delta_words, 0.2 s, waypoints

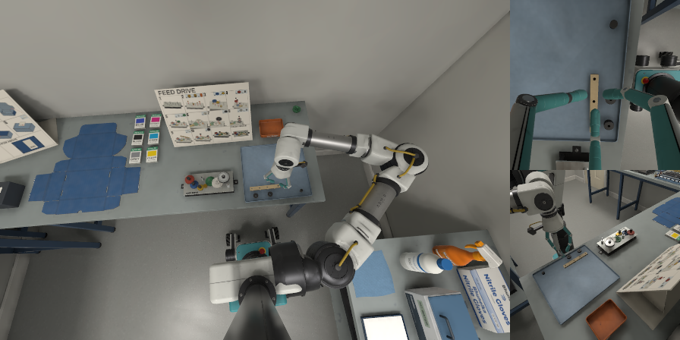R 99 883 288, -1 100 1, -38 0 -92, 27, tips 0 -20 199, 17 10 200, -17 10 200. Base. Camera 1789, 0 93 36, 100 0 0

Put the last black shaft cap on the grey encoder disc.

R right 70 down 6 near 10 ccw 10 close 1t500500500i499499500m500500500 B500499500
